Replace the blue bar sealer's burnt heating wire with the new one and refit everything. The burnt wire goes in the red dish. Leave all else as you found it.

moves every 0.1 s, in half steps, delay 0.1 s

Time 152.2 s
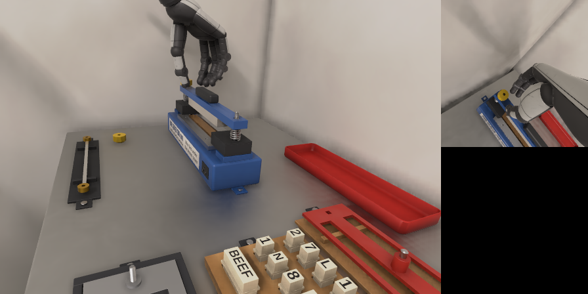C522 R481529436500600500571500571036t521539676i530595678m505596678r482596673l461599655e405479323

hold
hold
hold
R491502487
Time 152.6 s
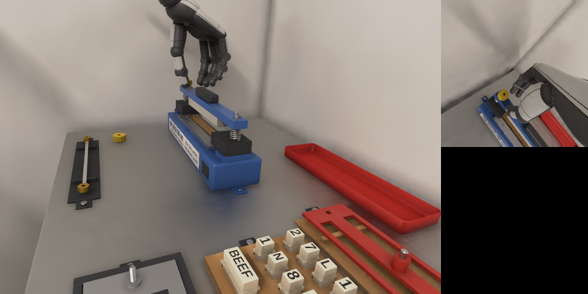C522 R481529436500600500571500571036t521539676i530595678m505596678r482596673l461599655e405478323

R480502482
R460500502
R443498528
R430500553
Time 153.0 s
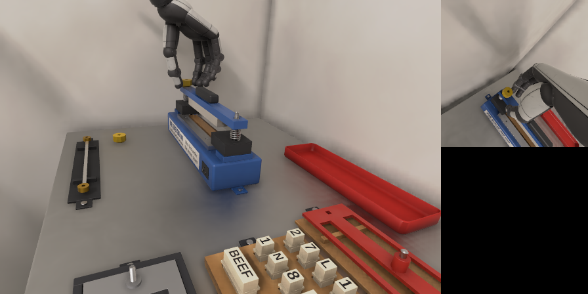C522 R476529436501600500571499570038t521539676i529601679m505596678r482596673l461599655e402477321

R431502565i501490499
R487502551i501491499m502492499
R552502523i500498500m501490498
R583500478502500502500i500501500m500498499r500497499
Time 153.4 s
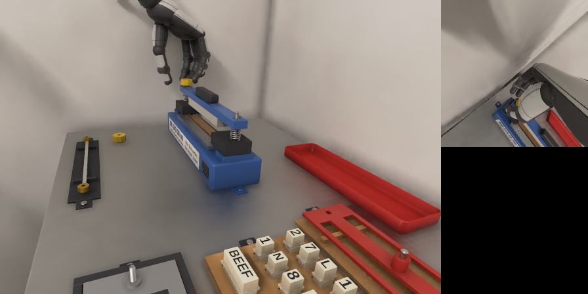C522 R470530447501600499571500570035t521538676i530593678m506596678r482597673l461599655e402480328

R575498439
R534496423m500501500
R489498435t495507499
R448498479t500502500
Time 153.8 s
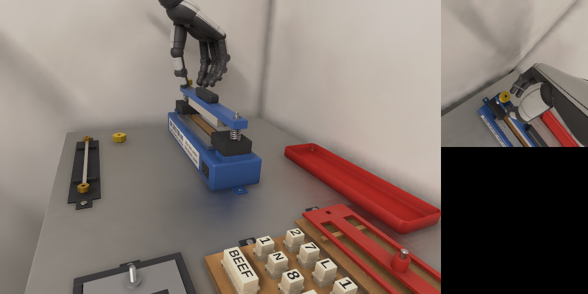C522 R480530436499600500571500570036t521537677i530595678m506595677r482596672l461599655e405479324

R433496527
R427500561t501500500
R435500568i501486498
R491502549t500499500i500490498
